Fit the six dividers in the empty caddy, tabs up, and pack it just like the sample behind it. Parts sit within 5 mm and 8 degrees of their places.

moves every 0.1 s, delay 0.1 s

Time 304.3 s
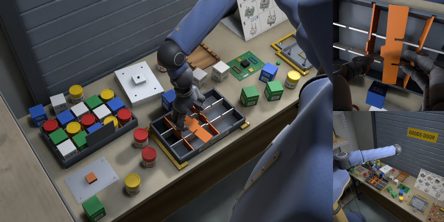C553 R526794468516598512431520430060t500458677i515540678m485541678e575657526

R503508498499503503500t500501500i500499500m500499500
R502507498499503503500t500506499i500495499m500495499
R501504499t500499500i500501500m500500501
Ri500501500m500501500
hold
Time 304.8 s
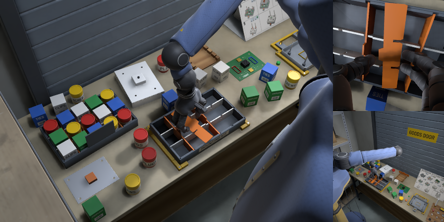C553 R526798468513599509428516433053t500462676i515537678m485537678e580660527

Rm500501500
hold
R501500498
R501503498
R501504499
R501504499
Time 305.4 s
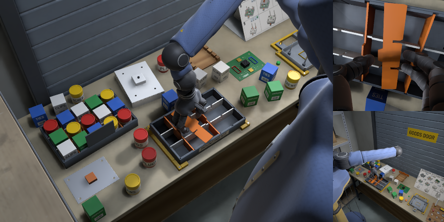C553 R527799468513599509428516433056t500460676i515539678m485539678e580660527

R501504499
R501504499
hold
R500499499
hold
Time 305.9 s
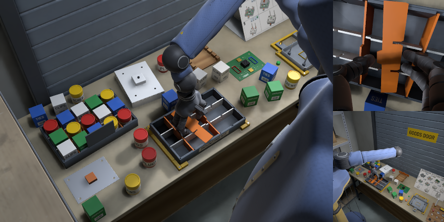C553 R527801468513599509428516432056t500460676i515539678m485539678e580662527

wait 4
Rm500499500
Rt500504501i500496501m500495500
Ri500496500
Rt500504500i500495500m500495500
Rt500505500i500495500m500495500
Rt500501500i500495500m500499500
Rt500502500i500499500m500499500
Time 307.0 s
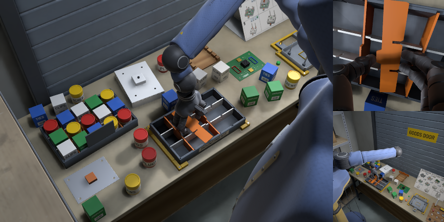C553 R527801468513599509428516433047t500464677i515534678m485533678e580662527

R501498499t500506498i500497499m500496499
Rt500510497i500495498m500493498
Ri500494498
Rt500509498i500493498m500492498
hold
hold
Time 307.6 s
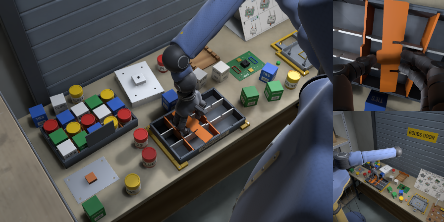C553 R527801468513599509428516433046t500465676i515534678m485533678e580662527

R500495498
R500491498
R500488498
R501485498
R501480498
R501476499
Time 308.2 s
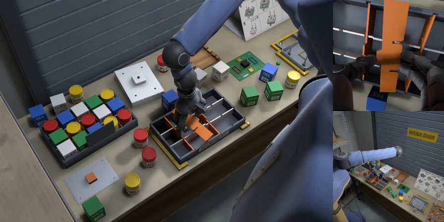C553 R527798468513599509428516433046t500465676i515534678m485533678e581660527

R500479499
R500485498500500500500
R500492498
R500496499
hold
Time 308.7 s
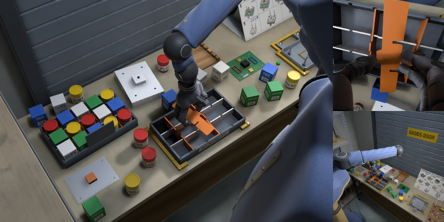C553 R527788468513599509428516433046t500465676i515534678m485533678e583655528

hold
R505499503500500501500
R510499510e526497504
R518498520498500502500e546496504
R525498528497500504500e565496502
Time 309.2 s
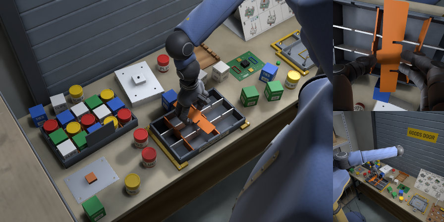C553 R529788470512599509428515433046t500465676i515534678m485533678e588655528

R529499532497500504500e576500501
R530498533498500504500e575499497
R529499534498500504500e571499492
R529499534498499504500e570501488
R529498534498499504500e569500486
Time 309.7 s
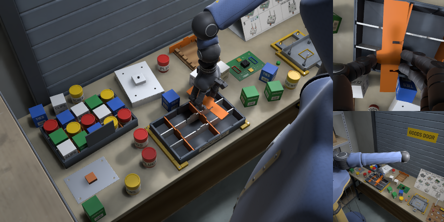C553 R542788486506600504427508432046t500465676i515534678m485533678e624653527

R529498534498500505500e565500482
R529498534498500504500
R529498534498500504500
R529499534498500504500
R529499534498500504500
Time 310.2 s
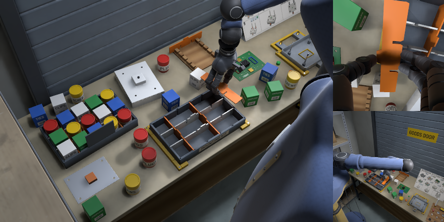C553 R559788507498600499428498431046t500465676i515534678m485533678e657654518

R529501533498500504500
R527504532498500504500
R521509525499500503500
R514513516499500502500
R507513507
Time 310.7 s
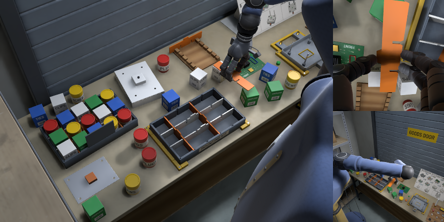C553 R573791524491599494428490431046t500465676i515534678m485533678e675654509

R502511501
R500506499
R501501498501500500500
R501498498
hold
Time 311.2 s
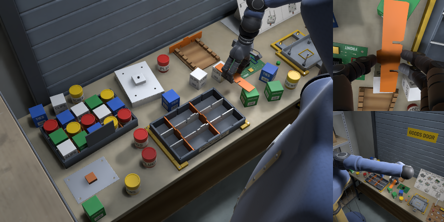C553 R575796527491599494428489431046t500465676i515534678m485533678e674654510

hold
R500499499
R500501499
R500501498
R500501498
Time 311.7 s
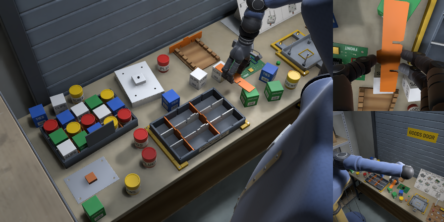C553 R575797527491599494428489431046t500465676i515534678m485533678e674654510

R500498499
hold
hold
hold
hold
hold
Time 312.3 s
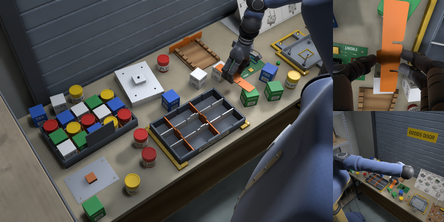C553 R575797527491599494428489431046t500465676i515534678m485533678e674654510

Rt500506499i500495499m500495499
R500499498t500501500i500499500m500499500
Rt500499500i500501500m500501500
Rt500498500i500503500m500503500
Rt500497500i500504500m500504500
Rt500497500
Rt500497500m500503500
hold
Ri500501500
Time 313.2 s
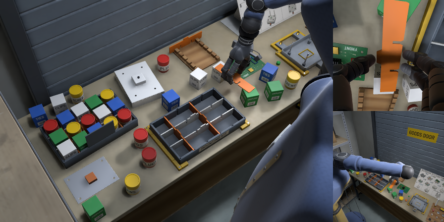C553 R575797527491599494428489431054t500461676i515538678m485537678e674654510

Rt500499500
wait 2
R500492499
R501485499499500500500
R503484500497500502500
R505487502495500505500t500504500i500496500m500496500
R507492503492500508500t500512500i500488500m500488500
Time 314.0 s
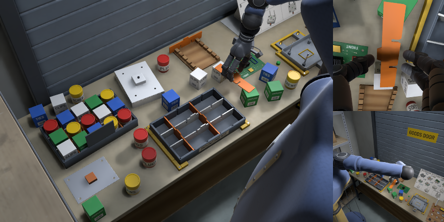C553 R576792527490599492429487431057t500460676i515539678m485539678e676654508

R508497504489500511500m500488500
R508500505487500513500t500511500i500489500m500489500
R508500506487500514500t500507498i500495499m500494498
R508500505488500514500t500502500i500498500m500497500
R508500504488500513500t500507498i500495499m500494499
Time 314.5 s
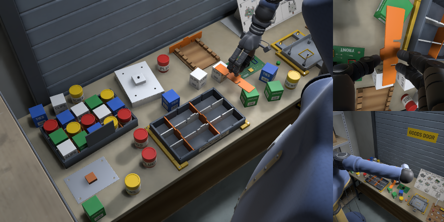C553 R579791529471592473434460437029t500474676i515525678m485525678e684653503

R508500504487500513500t500515495i500488497m500488497
R507500505487501513500t500502500i500498500m500498500
R508501505488501513500t500494502i500503501m500504501
R508501504488500514500t500491504i500506502
R508501504488500514500m500504501
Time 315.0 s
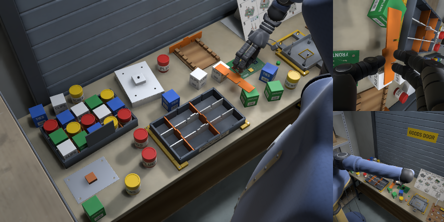C553 R582792532450573453447432450018t500480675i515520677m485519677e683654504

R508501504488500513500
R507501503489500511500
R505501502491501510500
R505502502492501509500
R504503503494501507500
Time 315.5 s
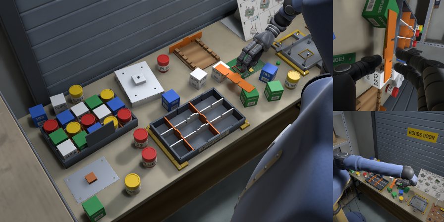C553 R585793535436549440464413467026t500475677i515523678m485523678e674656510

R503504501496501505500e480515509
R504502496497500504500e484518506
R503504493e487519504
R502507493
R501507493499500501500
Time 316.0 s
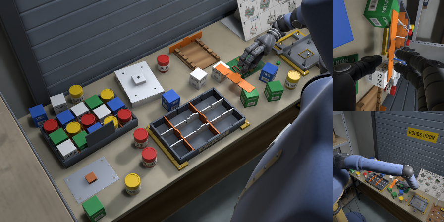C553 R587796536432538437472408474026t500475677i515523678m485523678e666661513

hold
hold
hold
hold
hold
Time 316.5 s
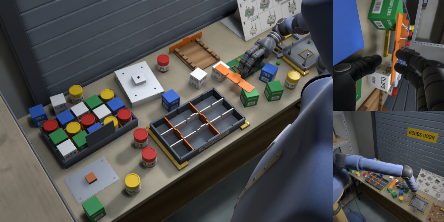C553 R587799535432537437473407475026t500475677i515523678m485523678e664665514

R494496493500500499500
R489496489
R486495487
R488496487501501499500
R490496489
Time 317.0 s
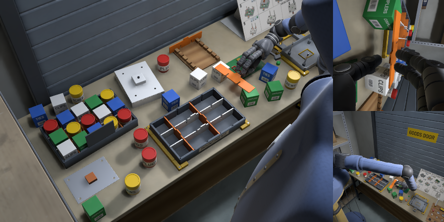C553 R584799533432537436472407475026t500475677i515523678m485523678e664663514

R492496491
R495497494
hold
hold
Rt500505500i500496500m500496500
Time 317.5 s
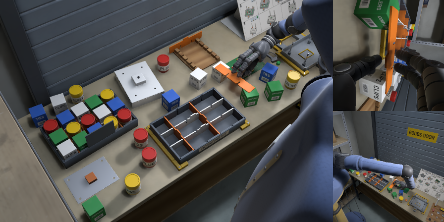C553 R580799529432538437471408475026t500475677i515523678m485523678e665662514

Rt500506500
R500496498t500506500i500495500m500495500
Rt500506500i500495500m500495500
Rt500506500i500495500m500496500
Rt500506500i500495500m500495500
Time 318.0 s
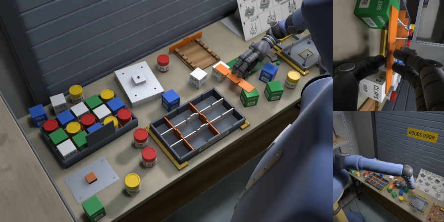C553 R580799529432538437471408475012t500483677i515518678m485517678e665662514

Rt500506500i500495500m500495500
Rt500506500i500495500m500495500
Rt500501500i500495500m500495500
Rt500511495i500492497m500492497
Rt500522488i500484492m500484492
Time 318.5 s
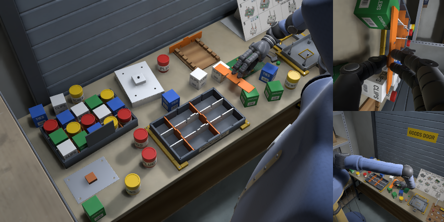C553 R580799529432538437471408475003t500488678i515513679m485513679e665662514

Rt500530481i500478488m500478488
Rt500529483
Ri500477489m500477489
hold
hold
R500494498
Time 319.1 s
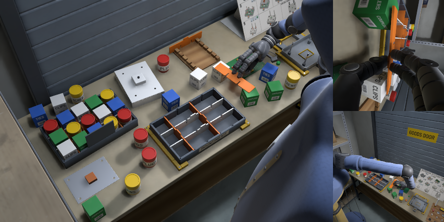C553 R580799529432538437471407475000t500491676i515512677m485512677e665662514

R500490497
R500487497
R499485498
R500481498
R500479499
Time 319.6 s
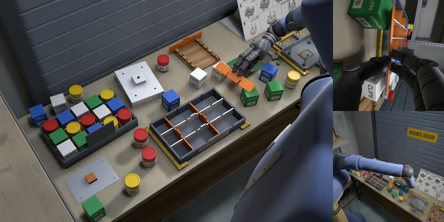C553 R580795528432538437471408475000t500492675i515512678m485512678e669659512

R501479500
R501483499t500525486
R501489499
hold
hold
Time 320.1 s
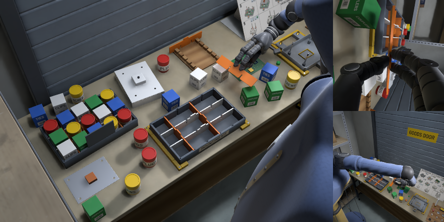C553 R580787529432539438471408475000t500492675i515512678m485512678e675656509

hold
R498496497
R496494494502500498500
R492492489504501496500
R488490484506501493500
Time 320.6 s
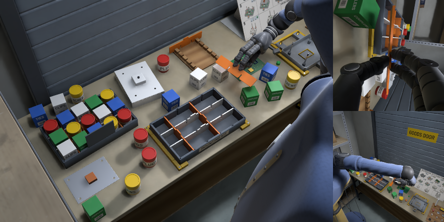C553 R579786528433540438470408474000t500492675i515512678m485512678e676655508

R483488478509501491500
R479487474511501489500
R477487470511502487500
R475488469512502485500
R474491468512502485500
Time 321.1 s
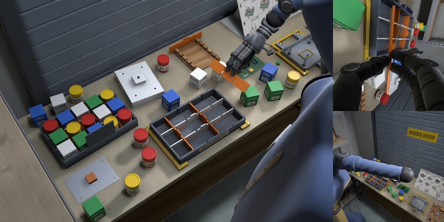C553 R570781517440561448454421461000t500492675i515512678m485512678e686650502

R473493467512501486500i500476488m500476488
R472495467512501486500
R472497467512502485500
R473498466512502485500
R473499466512502485500
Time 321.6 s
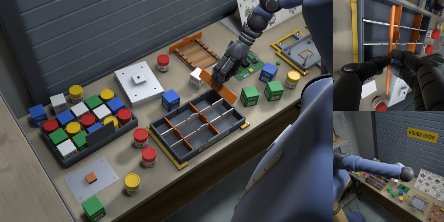C553 R555779500459585466433447447000t500492675i515512678m485512678e682650504

R473500466511502485500
R473501467511502485500
R474503468510501487500
R474505468509501488500
R475509469507501490500e429517522
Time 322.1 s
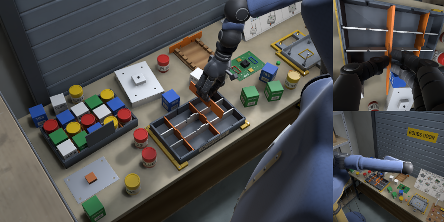C553 R543780485480597485422475442000t500492675i515512678m485512678e655658519

R476513470506501492500t500524487
R480513474504501495500
R484512478502500497500
R490509485
R495506491
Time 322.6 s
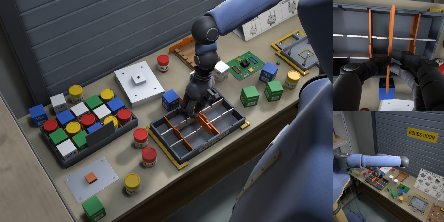C553 R530787470494600496419493442000t500492675i515512678m485512678e622667527

R498502495
R500500497
hold
hold
R500501498
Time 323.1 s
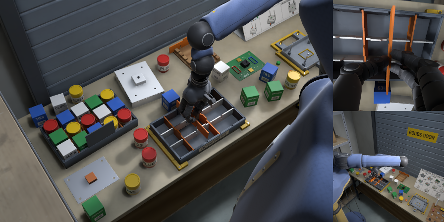C553 R528789468494600496419493441000t500492675i515512678m485512678e618669527

R500503497501501499500
R500505497502501499500
R500506498
R501508498
R501509498
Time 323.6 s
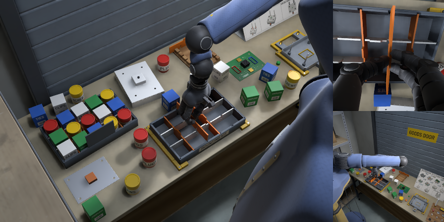C553 R528793467495600498419494442000t500492675i515512678m485512678e616670527

R500512499t500523488i500475487m500475487
R500514499
R500516498
R500517499e499504499
R500514499e500503499
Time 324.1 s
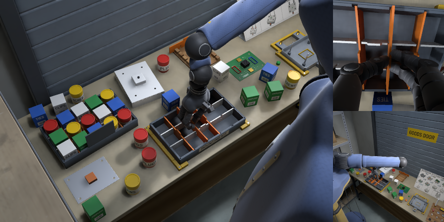C553 R528801467495600497419495442000t500492675i515512678m485512678e615674526

R500508499
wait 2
R500500498
hold
Rt500518491i500481491m500481491
R500499498t500506497i500493497m500493497
R500498498t500499500i500501500m500501500
Rt500498500i500502500m500502500
Rt500497500i500503500m500503500
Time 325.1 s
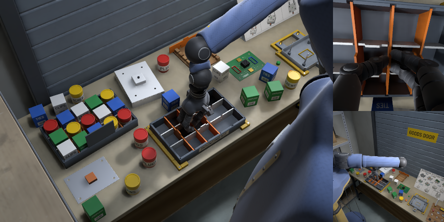C553 R528804467495600498419494442001t500490676i515513678m485513678e614675526

Rt500497500i500504500m500504500
Rt500492500i500505500m500505500
Ri500503500m500502500
Rt500495501i500501500m500501500
hold
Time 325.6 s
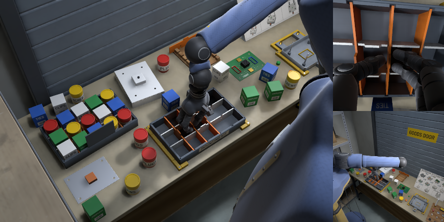C553 R528804467495600498419494442014t500482676i515518678m485518678e614675526

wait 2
R501495499
R501490499500499500500
R500482499501497500500
R500475500501494500500t500503500i500497500m500497500
R500469506500491499500t500507498i500495499m500495499
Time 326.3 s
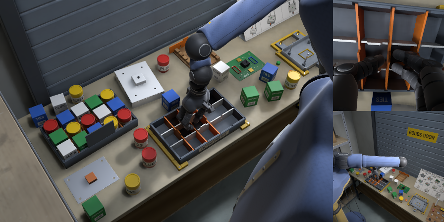C553 R528799467495600498421495439015t500481677i515518678m485518678e615674526

R500467514500489499500t500503500i500498500m500498500
R500470523500486499500t500508497i500495498m500495498
R499477532500483499500t500515494i500488496m500489496
R499485542501482500500t500498501i500500501m500500501e520484499
R499493550501482500500
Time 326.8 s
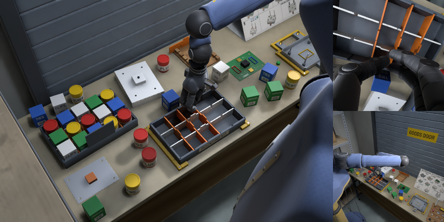C553 R528785480497600497439495421000t500494673i515509675m485509675e622666527

R499497553501482500500
R499498554501482500500
R499498554501482500500
R499498553502482500500
R499498553502482500500
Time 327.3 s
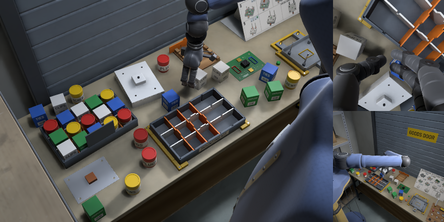C553 R527784510498600496469496405007t500485677i515514678m485514678e629661526

R499498554502482500500e497495501
R499498554502482500500
R499498554502483500500
R499498553502483500500
R499498553502482500500
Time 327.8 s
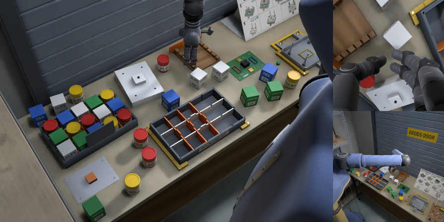C553 R527784537500600497498497400007t500485677i515514678m485514678e628659527

R499498553502482500500
R498498553502482501500e481498503
R498499554503482501500e478497503
R499501553503482500500
R500505548502483500500
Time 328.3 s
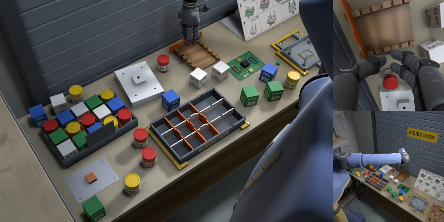C553 R526784570500600498535498406007t500485677i515514678m485514678e620658528

R499508542502484500500
R499509534502487501500
R499508524502490501500
R500507513502493500500
R500505505
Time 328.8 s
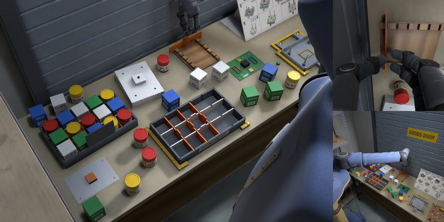C553 R526789589500600498556499417007t500485677i515514678m485514678e608660529

R500502501502499500500
R500499499
hold
R500498498500500500500
hold
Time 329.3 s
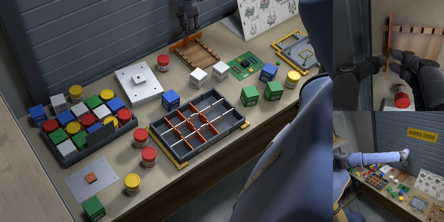C553 R526791591500600500558500419007t500485677i515514678m485514678e606661529

R500499498
R500505498
R500512498
R501517498
R501518498
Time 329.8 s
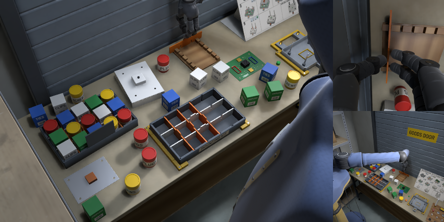C553 R526794591500600500558500419007t500485677i515514678m485514678e605663528

R501515498
R500509498
R501503498
hold
hold
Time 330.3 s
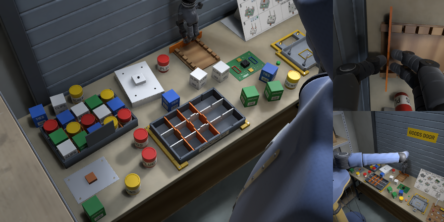C553 R526801591500600500558500419007t500485677i515514678m485514678e603666528

Rt500504500i500496500m500496500
Rt500505500i500495500m500495500
Rt500505500i500495500m500495500
Rt500501500i500499500m500499500
Rt500511495i500492496m500492496
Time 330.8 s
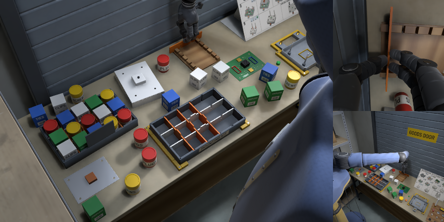C553 R526801591500600500558500419001t500487677i515511679m485511679e603666528

Rt500522488i500483491m500483491
Rt500529483i500477488m500477488
Ri500478489m500478489
hold
hold
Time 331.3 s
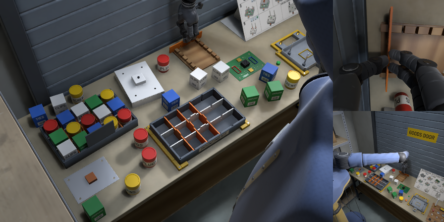C553 R526801591500600500558500419000t500490676i515510677m485510677e603666528

R500494499
R500490499
R500483498
R501475498
R502467496500501500500e504485501
R502463493500502500500e507485501
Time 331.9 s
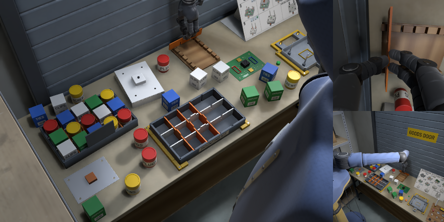C553 R526795591500600500558500419000t500490676i515510677m485510677e605663528

R503464486500505500500e511489501
R505470480499508499500
R507479472498511499500
R509487466498514499500
R510493462498516499500
